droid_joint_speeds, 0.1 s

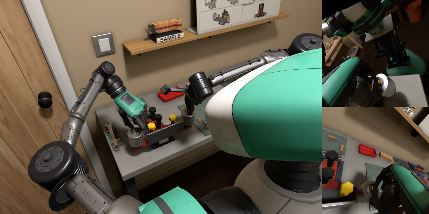R joints 124 35 -103 121 70 -97 113, 471 -91 132, 8 -2 -100, 87 -49 8, 1, tips 18 36 106, 19 59 108, 6 44 70, -10 40 62, -21 39 56. L joints 99 32 -79 71 127 -114 -102, 475 129 133, -6 -4 -100, 89 45 -7, 1, tips 18 -34 106, 18 -58 108, 6 -43 71, -10 -41 63, -22 -39 57. Torso joints 220. Base. Camera -24 263 627, 71 -34 -62, -46 -88 -5

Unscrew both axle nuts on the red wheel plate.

[-0.03, 0.02, -0.03, 0.01, -0.04, 0.02, 0.01, 1.00, 0.010, 0.000, -0.010, 0.010, 0.000, -0.009, 0.000, 0.001, -0.019, 0.008, 0.000, -0.017, 0.000, 0.000, 0.000, -0.03, 0.01, 0.00, 0.01, -0.02, 0.02, -0.02, 1.00, -0.008, -0.010, -0.003, 0.000, 0.010, -0.001, 0.001, -0.001, -0.014, 0.000, 0.000, 0.000, 0.000, 0.000, 0.000, 0.000, 0.000, 0.000, 0.00]
